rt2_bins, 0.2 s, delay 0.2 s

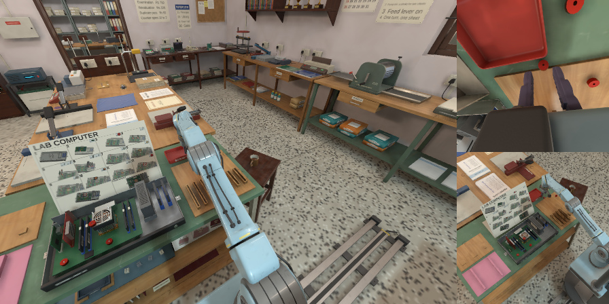R 794 -74 64, 9 3 -100, -4 -100 -4, 30. Base. Camera 13 139 667, 67 -41 -62, -52 -85 0

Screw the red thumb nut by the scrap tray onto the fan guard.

0 126 128 112 133 127 132 150 128 128 128
